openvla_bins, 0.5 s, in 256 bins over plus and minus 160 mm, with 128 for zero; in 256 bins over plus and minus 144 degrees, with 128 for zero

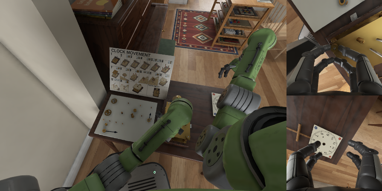R 485 -82 717, 0 57 82, -21 -80 55, 69, tips 18 -43 146, 18 43 147, -18 43 147, -18 -43 147. L 128 196 636, 0 56 83, 68 -60 41, 15, tips 18 16 146, 18 -16 146, -18 -6 143, -18 7 143. Base. Camera 749, 0 -57 -82

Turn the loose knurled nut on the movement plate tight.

128 128 128 128 128 128 141 128 128 128 128 128 128 128 128 128 128 128 128 114 132 126 128 158 171 1 128 132 129 128 123 130 128 125 130 128 132 130 128 128 128
